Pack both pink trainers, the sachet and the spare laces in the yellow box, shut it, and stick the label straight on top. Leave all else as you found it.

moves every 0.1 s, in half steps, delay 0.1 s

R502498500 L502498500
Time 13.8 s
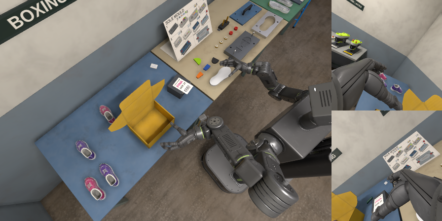C567 R589713405409521463463503593081t513490603i518589604m503590605r489590602l476588586e690759392 L504683299413530540541500591081t513510603i518411604m503411605r489410602l476412586e576637244

R513504511503500495500
R529510532506498490500
R549520556512496482500
R569526577516494475500 L504498499
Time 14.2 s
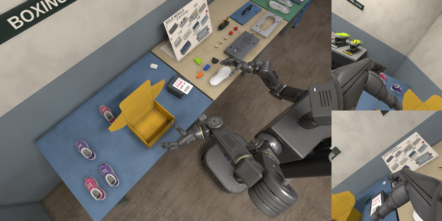C567 R591714408410524463463503593081t513490603i518589604m503590605r489590602l476588586e691758393 L504683299413530540541500591081t513510603i518411604m503411605r489410602l476412586e576637244

R586530587519494470500
R599532588519494468500
R611530579519494468500
R618528567517494471500
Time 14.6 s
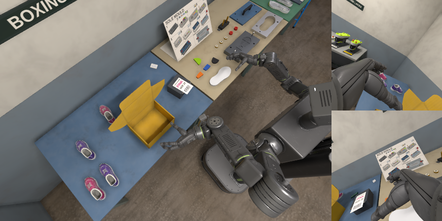C567 R605720422417542464460500592081t513490603i518589604m503590605r489590602l476588586e707749400 L504683300413530540541500591081t513510603i518411604m503411605r489410602l476412586e576637244

R626524557518494473500
R628522550516496473500
R629520546518496473500
R629520546517494471500
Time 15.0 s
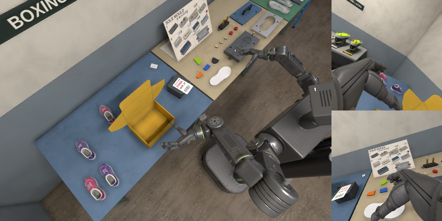C567 R626725431425557466457498590081t513490603i518589604m503590605r489590602l476588586e727739399 L504683300413530540541500591081t513510603i518411604m503411605r489410602l476412586e576637244

R629518546519494468500e577450464
R628516548519492468500
R624516549519494468500
R617516547519494468500
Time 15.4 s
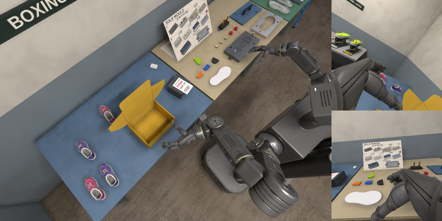C567 R647728439437572471454496589081t513490603i518589604m503590605r489590602l476588586e741730393 L504683300413530540541500591081t513510603i518411604m503411605r489410602l476412586e576637244

R603514540515494471500
R587512534513496476500
R560510524510498483500
R534506512
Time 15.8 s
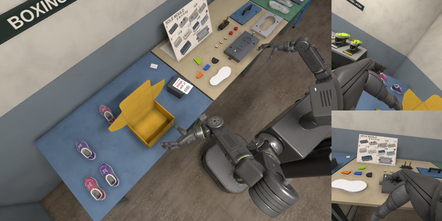C567 R663731446449583476450495587081t513490603i518589604m503590605r489590602l476588586e745728389 L504683300413530540541500591081t513510603i518411604m503411605r489410602l476412586e576637244

hold
hold
hold
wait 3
R501498498
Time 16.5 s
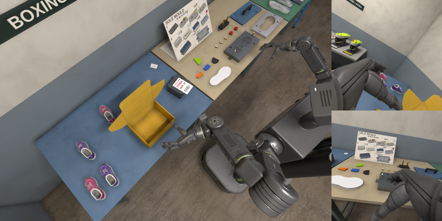C567 R666731447452585477450495587081t513490603i518589604m503590605r489590602l476588586e746729388 L504683300413530539541500591081t513510603i518411604m503411605r489410602l476412586e576637244

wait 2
R501496498 L501498498
R501488498e500488502 L501490498e500490500
R501472498e500472502 L501474498e500474500
R500454498e500454502 L501454498e502458500
R500438498e501442504 L501438498e506448499
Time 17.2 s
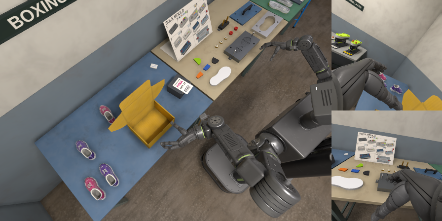C567 R666729447452585477450495587081t513490603i518589604m503590605r489590602l476588586e746727388 L504681300413530539541500591081t513510603i518411604m503411605r489410602l476412586e576636244

R501432498e499438504 L501432498e507444496
R501436498e500442502 L501438496e504444499
R501440498e500442502 L499440496e502444500
R500444498e500444500 L500446498e498444500
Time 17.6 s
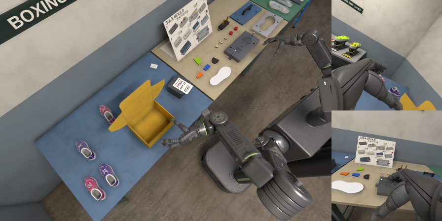C567 R666719447452585477450495587081t513490603i518589604m503590605r489590602l476588586e746718389 L504670300413529539541500591081t513510603i518411604m503411605r489410602l476412586e577627244

R500444498e500444500 L500444498e498444500
R500450498e500448498 L501452498e494444501
R501462498e499458496 L501464498e491452504
hold
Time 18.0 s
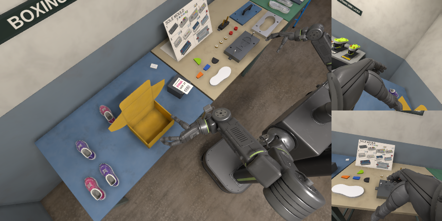C567 R666711448452585477450495587081t513490603i518589604m503590605r489590602l476588586e746709389 L504663300413529539541500591081t513510603i518411604m503411605r489410602l476412586e577618244

hold
hold
hold
hold
B501503500
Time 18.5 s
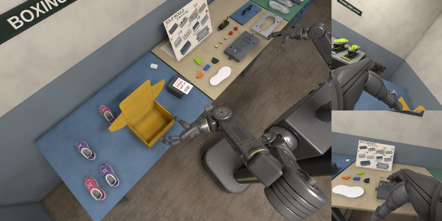C567 R666709448452585477450495587081t513490603i518589604m503590605r489590602l476588586e746706388 L504661300413530539541500591081t513510603i518411604m503411605r489410602l476412586e576615244

B504510501
B508518502
B511525503
B513532504
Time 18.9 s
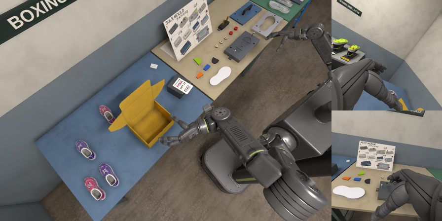C567 R663709447451584477450495587081t513490603i518589604m503590605r489590602l476588586e741706388 L502660298413529539541500591081t513510603i518411604m503411605r489410602l476412586e572615243

R495498497 B516539505
B518546506
B521551506
B523555507
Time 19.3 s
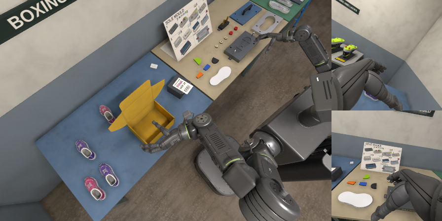C567 R646709443452584477449495586081t513490603i518589604m503590605r489590602l476588586e723706384 L486660293412529538540500592081t513510603i518411604m503411605r489410602l476412586e556615237

B524559507
B525562508
B526564508
B527566508
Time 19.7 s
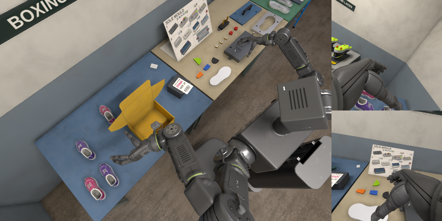C567 R613709435452584475447495585081t513490603i518589604m503590605r489590602l476588586e695706379 L457660281412530536538500593081t513510603i518411604m503411605r489410602l476412586e531615228

B527567508
B527566508
B526564508
B525562507
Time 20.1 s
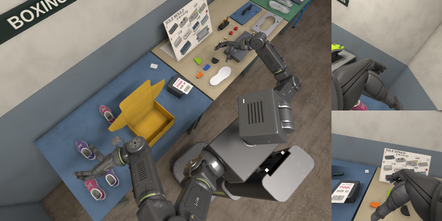C567 R580709426453585474445495583081t513490603i518589604m503590605r489590602l476588586e663706372 L428661268411530534536500593081t513510603i518411604m503411605r489410602l476412586e503615217

B524559507
B523555507
B521550506
B518544505
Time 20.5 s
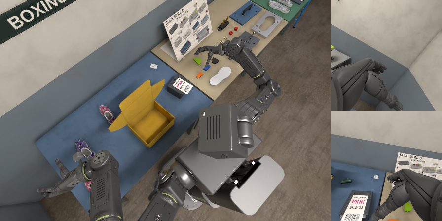C567 R550708417454585473443495582081t513490603i518589604m503590605r489590602l476588586e635706365 L402661256410530532534500594081t513510603i518411604m503411605r489410602l476412586e478615207

B516538505
B513531504
B510525503
B507517502
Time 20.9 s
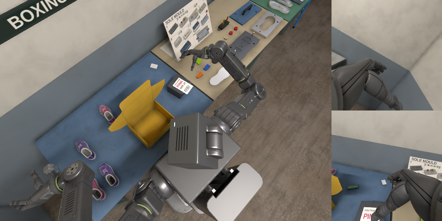C567 R531708411454585473442495581081t513490603i518589604m503590605r489590602l476588586e616706360 L384661247410530531532500595081t513510603i518411604m503411605r489410602l476412586e462615200

B504509501
hold
hold
hold
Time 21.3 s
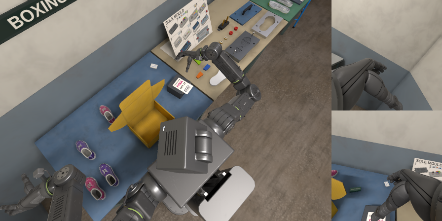C567 R525708409454585473442495581081t513490603i518589604m503590605r489590602l476588586e611706358 L379661245409530530532500595081t513510603i518411604m503411605r489410602l476412586e457615198

hold
hold
hold
hold
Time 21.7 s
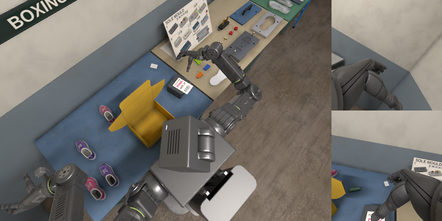C567 R526709409454585472442495581081t513490603i518589604m503590605r489590602l476588586e611706358 L380660246409530530532500595081t513510603i518411604m503411605r489410602l476412586e457615198

hold
hold
L501502498501500498500
L499514496504500493500
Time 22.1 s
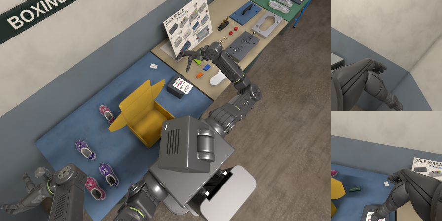C567 R526709409454585472442495581081t513490603i518589604m503590605r489590602l476588586e611706358 L380660246409530530532500595081t513510603i518411604m503411605r489410602l476412586e457615198

L499530494511498485500
L500548494520496472500
L503568497527496462500
L509586504537498451500e480534470
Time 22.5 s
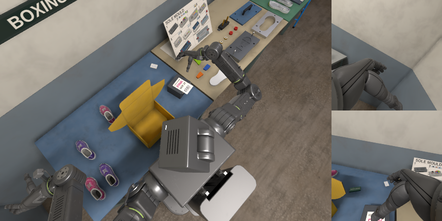C567 R526709409454585472442495581081t513490603i518589604m503590605r489590602l476588586e611706358 L380664245411534531531493595081t513510603i518411604m503411605r489410602l476412586e456616196

L516600514547500441500e475542467
L525610533559500431500e470550462
L539610554569502423500e463562462
L551604580580504418500e457572461
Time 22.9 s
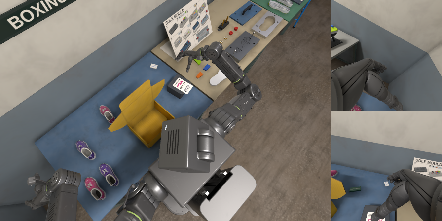C567 R526708409454585472442495581081t513490603i518589604m503590605r489590602l476588586e611706358 L382680248424551541523462590081t513510603i518411604m503411605r489410602l476412586e452622191

L562586606592504415500e453580462
L568558631606504413500e448590468
L567522650616502411500e444598473
L559482660624496411500e440606482
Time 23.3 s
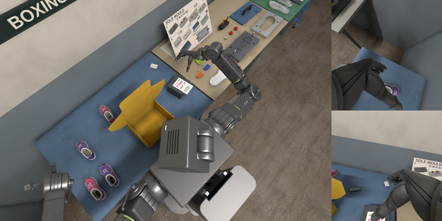C567 R526708409454585472442495581081t513490603i518589604m503590605r489590602l476588586e611706358 L392696264451554568496420560081t513510603i518411604m503410605r489410602l476412586e444635185

L542444658628490410500e438610491
L518412650630480409500e435616504
L486392633627470406500e433616519
L455388615619460402500e433616529
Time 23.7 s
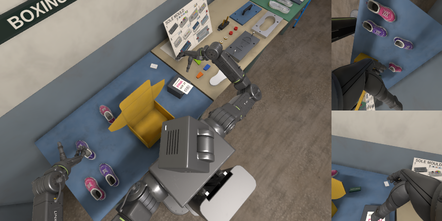C567 R526708409454585472442495581081t513490603i518589604m503590605r489590602l476588586e611706358 L400689291465517592450414496081t513510603i518411604m503410605r489410602l476412586e434652183

L427402595606454397500
L408430583590448390500
L400468577570448385500
L407508579550452380500
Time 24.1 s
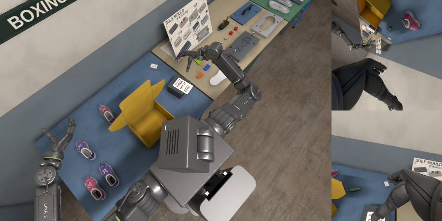C567 R526708409454585473442495581081t513490603i518589604m503590605r489590602l476588586e611706358 L390672308443487581424472442081t513510603i518411604m503410605r489410602l476412586e424670189

L425546587529460377500e446584594
L457574598510470378500e449572608
L494598607493484382500e456562610
L526614609477496392500e463552615
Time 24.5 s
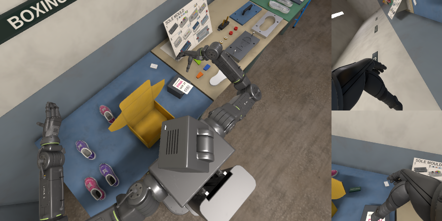C567 R526708409454585473442495581081t513490603i518589604m503590605r489590602l476588586e611706358 L376677321425517564444535425081t513510603i518411604m503410605r489410602l476412586e415684204

L538624602461504411500e469540615
L546628591450514432500e476530616
L556622581445524448500
L568606573448536459500
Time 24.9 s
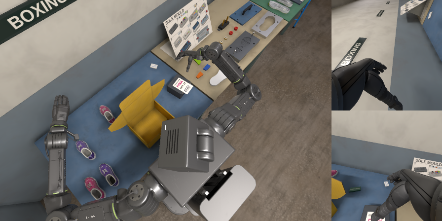C567 R526708409454585473442495581081t513490603i518589604m503590605r489590602l476588586e611706358 L380698337446563555467545417081t513510603i518411604m503410605r489410602l476412586e409691222

L580584562456542466500
L586562553463546470500e497500592
L585542542471546474500e500496581
L579526534478542479500e501494570
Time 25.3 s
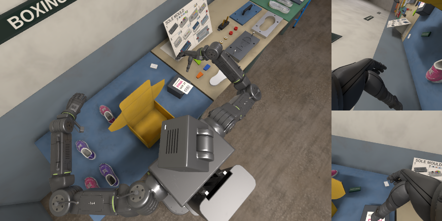C567 R526709409454585473442495581081t513490603i518589604m503590605r489590602l476588586e611706358 L392715348472586544457530415081t513510603i518411604m503410605r489410602l476412586e408693238

L567514526485538481500e503494561
L554506519490530486500e504496547
L538502511495522489500e504496530
L522500505
